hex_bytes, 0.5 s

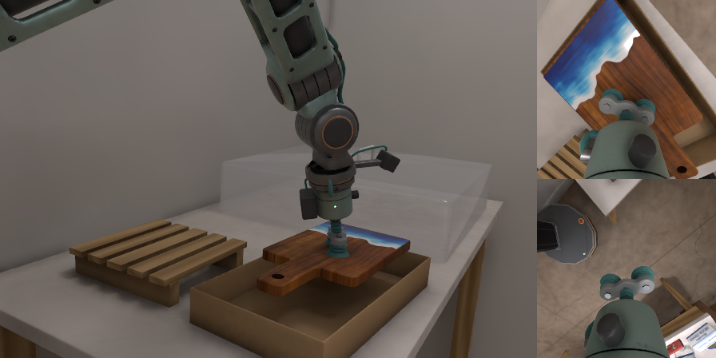R 179 -8 236, 3 99 14, 84 -10 53, 40. L 116 251 692, 19 97 17, -2 18 -98, 0. Camera 327, 1 21 98, 100 -5 0

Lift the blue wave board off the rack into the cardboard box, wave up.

80080080080080080000078087CA7B800800800FFF
